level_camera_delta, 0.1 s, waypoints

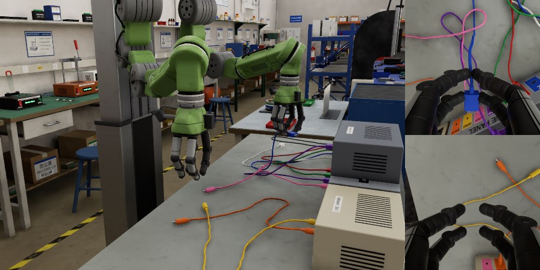R -28 296 816, 0 100 0, 41 0 91, 18, tips 18 -17 147, 18 17 147, -18 17 147, -18 -17 147. L 272 304 1208, -1 100 0, 87 1 49, 0, tips 18 5 147, 18 -10 147, -18 -16 146, -18 15 146. Base. Camera 487, 0 25 97, 100 2 0

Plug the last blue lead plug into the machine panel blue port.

R501500500500500500501t500499500i500501500m500501501r500500500 L540501534501471500500t500468478i500544467m500542472r500458471 B500500500
